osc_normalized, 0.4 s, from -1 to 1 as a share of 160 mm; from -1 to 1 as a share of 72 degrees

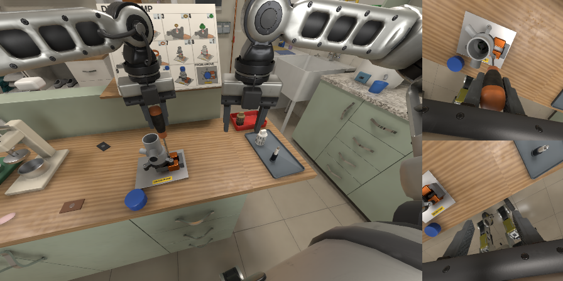R 353 -196 252, 0 0 -100, -41 -91 0, 66. L 466 0 239, 1 2 -100, 6 -100 -2, 29. Base. Head -20 44. Camera 117 -28 473, 68 -25 -69, -34 -94 0

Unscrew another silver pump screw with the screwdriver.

[0.000, 0.000, 0.000, 0.000, 0.000, 0.000, -0.20, 0.003, 0.000, -0.049, -0.003, -0.003, -0.340, 1.00, 0.000, 0.000, 0.000, 0.000, 0.000]
